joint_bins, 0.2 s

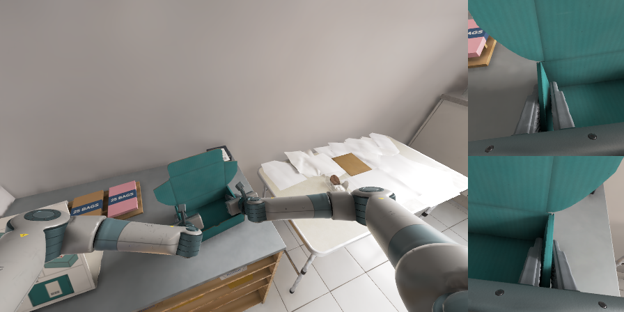R joints 52 39 -89 105 0 -54 82, 689 -139 24, 78 20 -59, 24 -97 -1, 14. L joints 67 19 -114 107 9 -95 121, 632 91 32, 79 19 -59, 24 -97 1, 15. Torso joints 782. Base. Camera 138 -22 719, 76 -19 -62, -25 -97 0

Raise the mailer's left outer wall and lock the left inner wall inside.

128 128 128 128 128 128 128 26 128 128 128 128 128 128 128 16 128 128 128 128
